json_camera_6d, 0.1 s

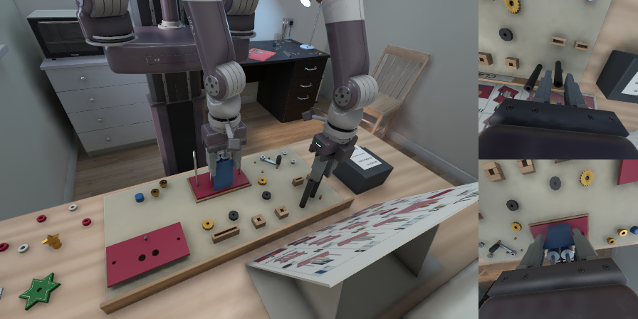R -39 17 572, -5 76 65, -90 25 -36, 55. L 217 37 584, -5 76 65, 90 -24 35, 27. Base. Camera 497, 5 -76 -65
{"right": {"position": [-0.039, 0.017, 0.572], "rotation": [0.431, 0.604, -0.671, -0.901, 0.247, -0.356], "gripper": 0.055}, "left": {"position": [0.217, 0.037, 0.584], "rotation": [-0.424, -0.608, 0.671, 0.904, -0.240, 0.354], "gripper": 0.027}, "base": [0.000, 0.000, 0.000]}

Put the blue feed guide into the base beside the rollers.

{"right": {"position": [-0.038, 0.018, 0.573], "rotation": [0.430, 0.604, -0.671, -0.902, 0.243, -0.358], "gripper": 0.045}, "left": {"position": [0.217, 0.037, 0.584], "rotation": [-0.424, -0.608, 0.671, 0.904, -0.240, 0.354], "gripper": 0.027}, "base": [0.000, 0.000, 0.000]}
